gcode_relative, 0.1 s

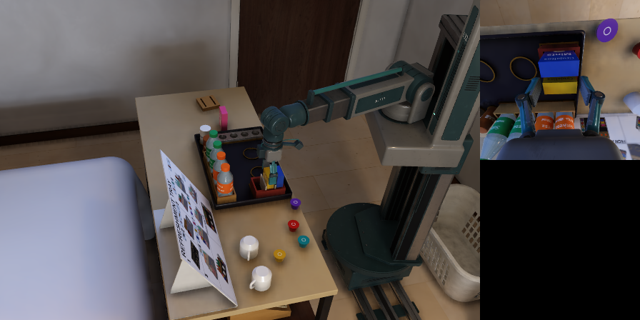R 559 294 90, 0 0 -100, -23 97 0, 68. Base. Camera 703 1532 1225, -3 -75 -66, -100 0 4

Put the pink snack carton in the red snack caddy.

G91 G1 X0.0 Y0.0 Z5.0
